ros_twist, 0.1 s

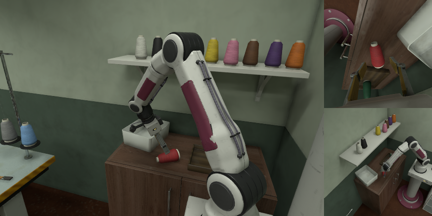R 317 -370 899, -32 -32 -89, 60 -80 7, 80. Camera 102 445 1424, 25 -90 -36, -96 -28 3

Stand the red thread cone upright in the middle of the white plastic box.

twist: {linear: {x: -0.005, y: -0.006, z: -0.071}, angular: {x: 0.05, y: 0.09, z: -0.09}}
gripper: {position: 0.080}
